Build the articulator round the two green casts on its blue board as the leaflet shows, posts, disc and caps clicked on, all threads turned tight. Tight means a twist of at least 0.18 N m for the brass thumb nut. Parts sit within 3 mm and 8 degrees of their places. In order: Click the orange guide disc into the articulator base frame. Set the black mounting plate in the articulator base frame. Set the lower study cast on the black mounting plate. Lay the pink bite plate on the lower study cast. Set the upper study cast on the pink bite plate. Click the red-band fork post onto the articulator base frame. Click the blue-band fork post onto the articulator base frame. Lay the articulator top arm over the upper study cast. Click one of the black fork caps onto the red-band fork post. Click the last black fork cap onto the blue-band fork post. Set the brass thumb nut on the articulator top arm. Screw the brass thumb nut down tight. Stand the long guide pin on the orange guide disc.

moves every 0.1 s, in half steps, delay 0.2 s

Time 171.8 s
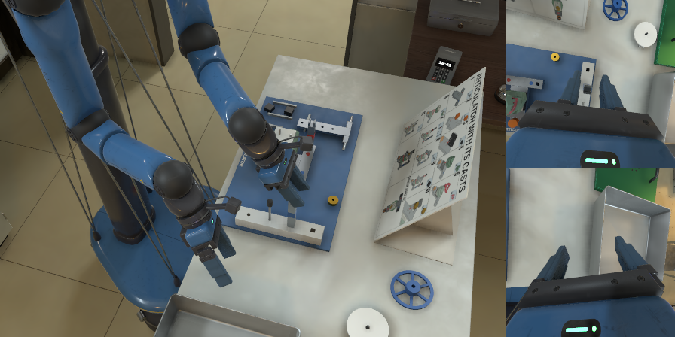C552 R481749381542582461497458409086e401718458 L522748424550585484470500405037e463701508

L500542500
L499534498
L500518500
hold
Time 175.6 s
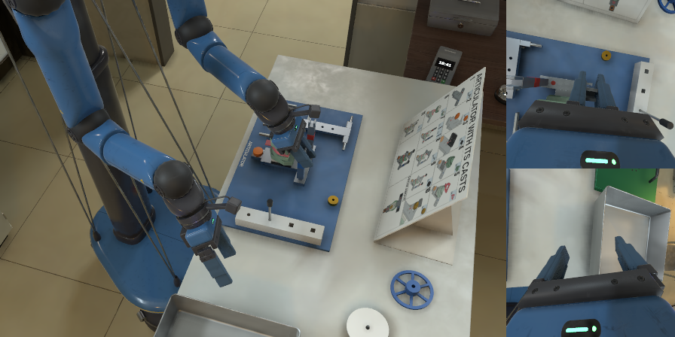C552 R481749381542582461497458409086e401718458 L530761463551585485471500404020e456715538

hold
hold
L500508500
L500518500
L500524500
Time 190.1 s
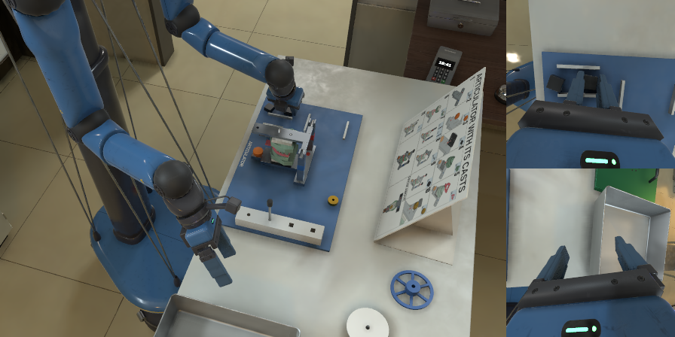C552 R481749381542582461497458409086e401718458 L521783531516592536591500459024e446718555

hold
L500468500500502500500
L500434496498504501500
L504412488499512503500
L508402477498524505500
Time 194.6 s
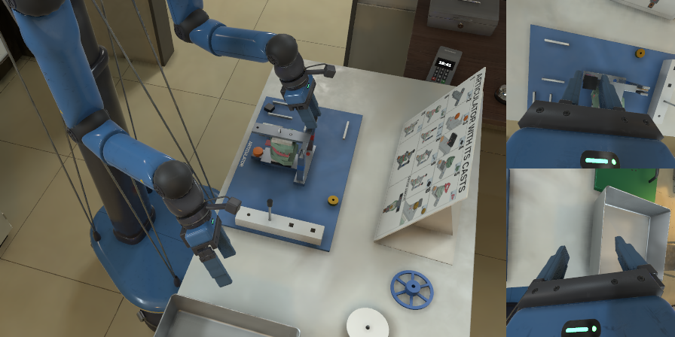C552 R481749381542582461497458409086e401718458 L534753490537592489471500404038e454717548

hold
L498472501500498500500
L493448509500494500500
L478456537501472502500
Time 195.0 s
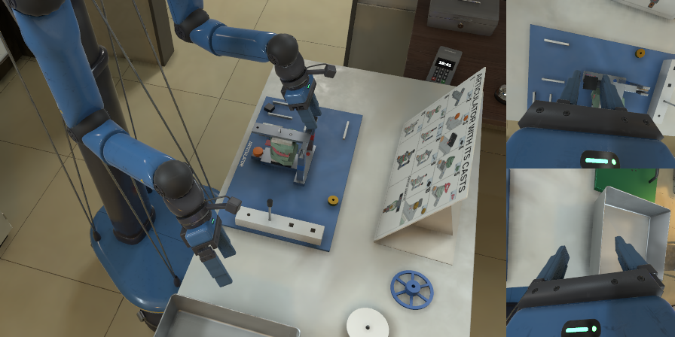C552 R482749381541582461497458409086e401718458 L535750490537592489471500404038e454717548

L462482567504450505500
L454516579506442504500
L451546582504440500497
L452560579506440498500
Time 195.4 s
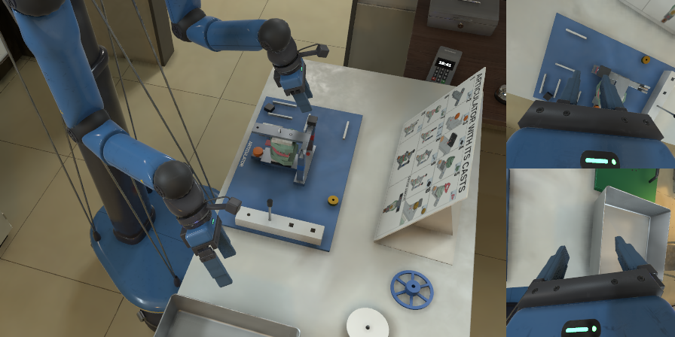C552 R481749381542582461497458409086e401718458 L527746503537593502502502400038e449718552

L455564576507442495500
L456564573505444491500
L457562571504446490500
L458558568506448487500
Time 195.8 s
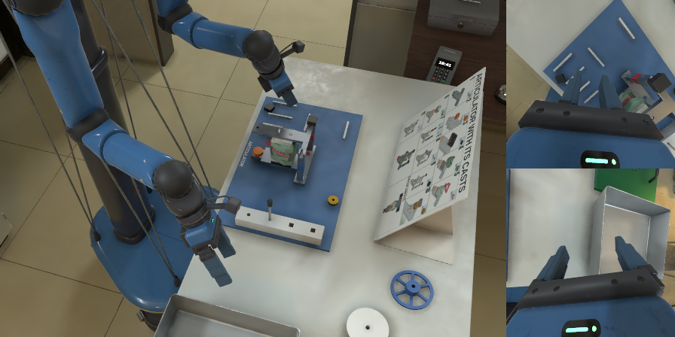C552 R481749381542582461497458409086e401718458 L517760520535591522546504411035e439718561

L462552562506454487500
L470542549504464490500
L479530534503474490500
L490516517502486495500
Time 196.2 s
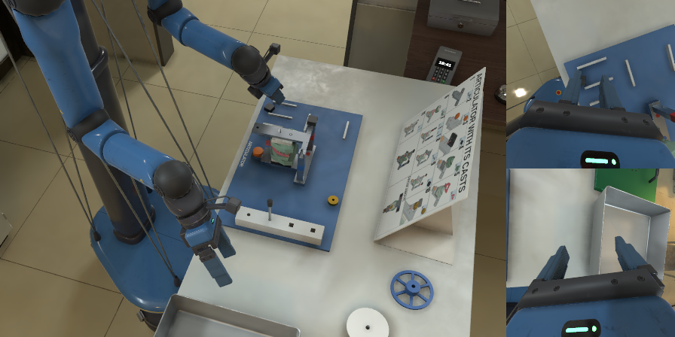C552 R481748381542582461497458409086e401718458 L508773534533586538575501434035e433717567

L497504503
hold
hold
L500518500500498500500
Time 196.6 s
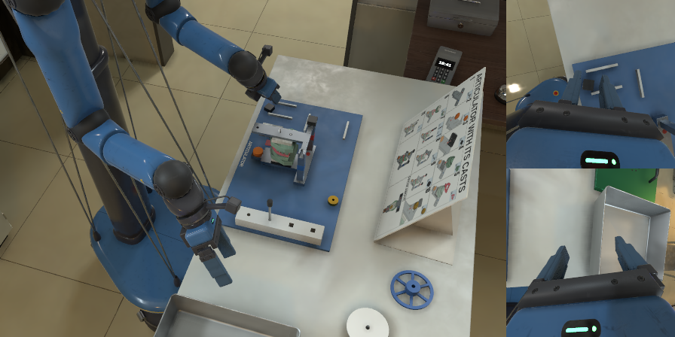C552 R481749381542582461497458409086e401718458 L508774536532586540578500437035e432717568

L498538501500496500500
L500540500
L500532500
L500518500
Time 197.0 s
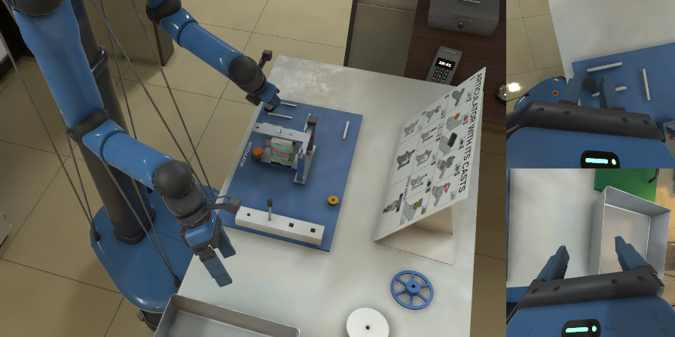C552 R481749381542582461497458409086e401718458 L508781536532586541579500438035e433717567

hold
hold
L498498501500500500477
hold
L500500500
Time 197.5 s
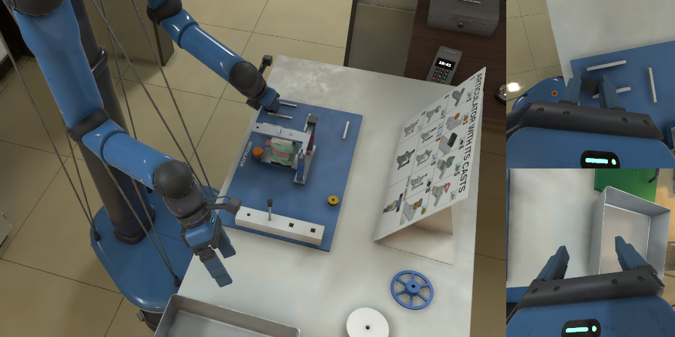C552 R481749381542582461497458409086e401718458 L507782536532586541579500439035e433717567

hold
hold
hold
hold
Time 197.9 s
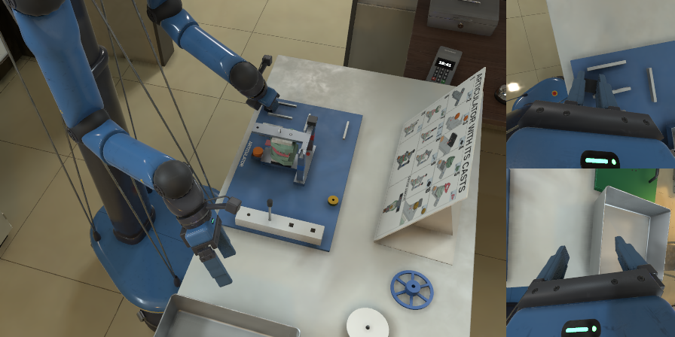C552 R481749381542582461497458409086e401718458 L508782536532586541579500439024e433717567

hold
L504470499496502491500
L505438496493506481500
L507414491488510475500
L512404480487512473500
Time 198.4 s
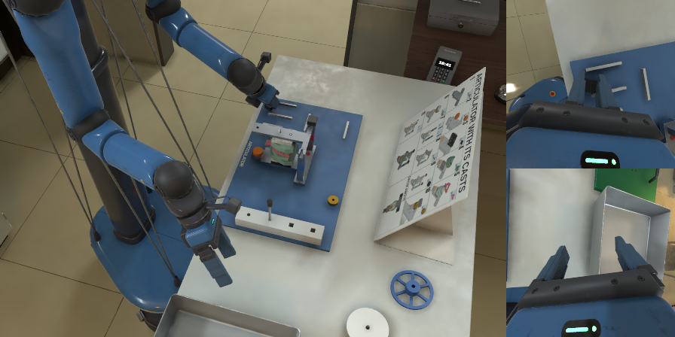C552 R482749381541582461497458409086e401718458 L508773535541584536576490436023e430717570

L520416453487514484500
L529436426488518496500
L535446409486520501500
L534452402487522505500
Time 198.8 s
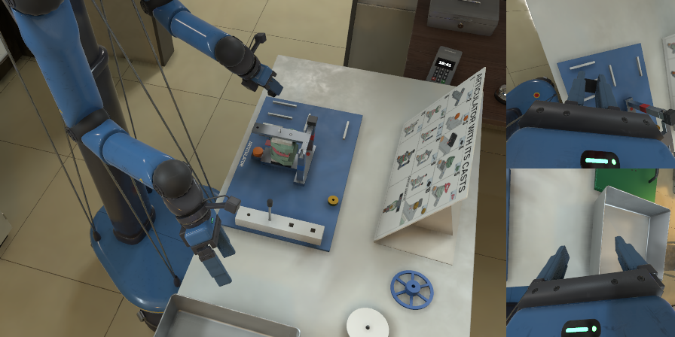C552 R481748381542582460497458409086e401718458 L512758525552582524568477430023e430716572

L532460401492528507500
L527466401498536505500
L525476400506550504500
L523488396515562505500
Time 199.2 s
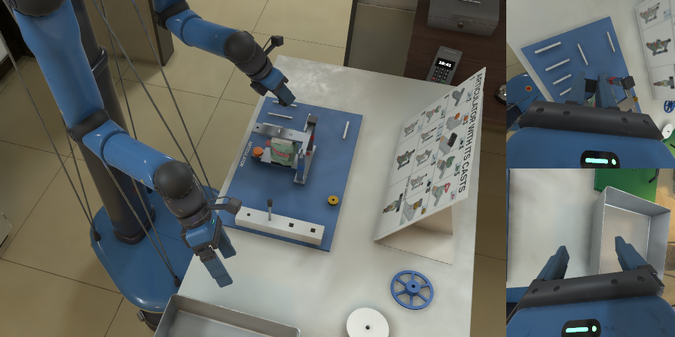C552 R482749381541582461497458409086e401718458 L520748500552585506548476416023e441718560

L524494393520568503500
L524494392521568498500
L522494394518568497500
L518496405517562495500
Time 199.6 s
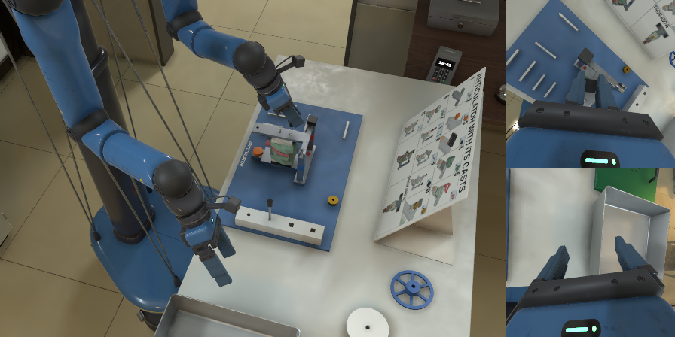C552 R481749381541582461497458409086e401718458 L525746476550586493500491400023e451717546

L513508435511544496500
L507520465506526498500
L503516486502512499500
hold
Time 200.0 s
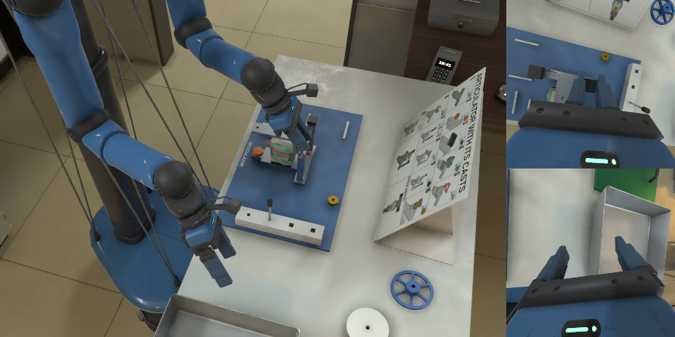C552 R481749381541582461497458409086e401718458 L528748464549586485472499404023e456715538

hold
hold
hold
hold
hold
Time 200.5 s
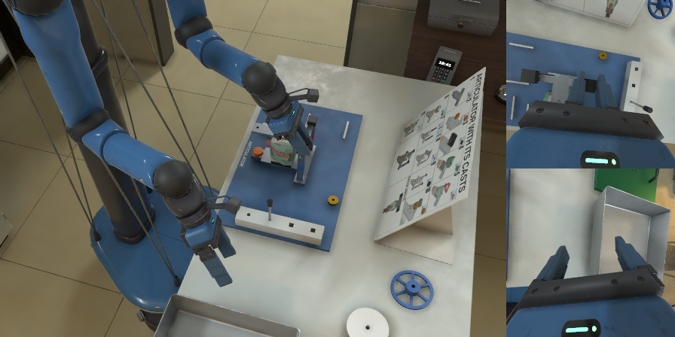C552 R481749381542582461497458409086e401718458 L528749463549586484471499404023e456715538

hold
L500502500
L500506500
L500508500
L500510500
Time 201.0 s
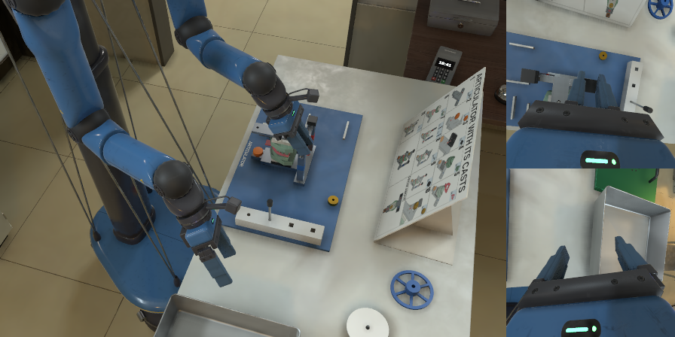C552 R481749381542582461497458409086e401718458 L528749463549586485471499404023e456715538

L500508500
hold
hold
L498508501
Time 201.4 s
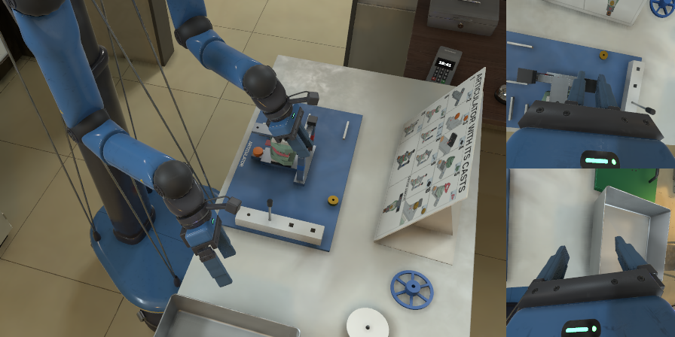C552 R481749381542582461497458409086e401718458 L528751463549586485471500404023e456715538

L498518501
L499522503
L501526502
L500526500
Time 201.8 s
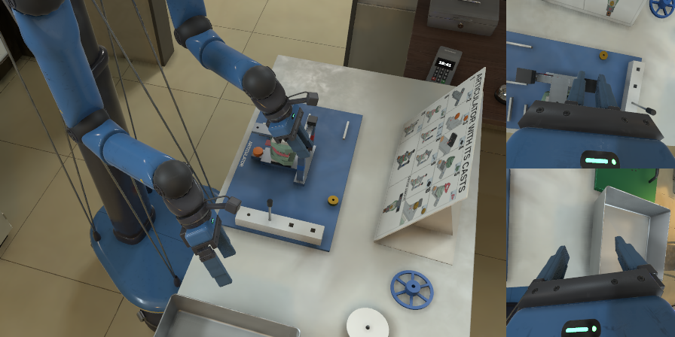C552 R481748381542582460497458409086e401718458 L528752463550585484471499404023e455715538

hold
L501526502
hold
hold
